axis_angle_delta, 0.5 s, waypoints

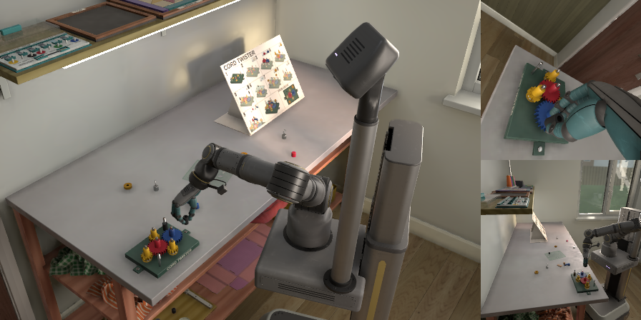R 413 104 96, -1 0 -100, 77 64 -1, 9, tips 13 28 105, 20 50 105, 6 50 106. Base. Camera -91 1171 1110, 25 -79 -57, -95 -30 0

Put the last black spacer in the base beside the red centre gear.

position: 3.3 13.5 -0.3; rotation: 0.08 -0.10 0.99 4.0; gripper: 0.0; thumb: 0.0 0.5 -0.2; index: 0.0 -0.2 0.0; middle: 0.0 -0.3 -0.1
base: 0.0 0.0 0.0
